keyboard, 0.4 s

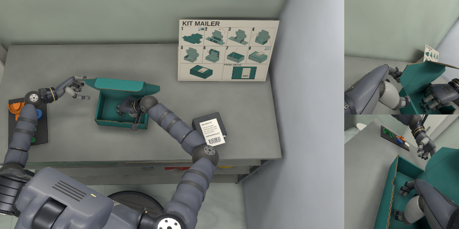R -179 1297 501, 0 100 1, -92 0 40, 43, tips 14 19 124, 24 77 125, 7 77 125, -10 40 66, -21 39 59. L -347 1206 580, 90 41 -16, -21 9 -97, 45, tips 15 -17 124, 24 -78 125, 6 -77 125, -10 -40 66, -22 -39 60. Base. Camera 1314, 1 93 36, 100 -1 0

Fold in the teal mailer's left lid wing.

R> x4 thumb 1 -1 1 middle 0 -1 1 L> d17 s35 q5 x1 index 0 1 0
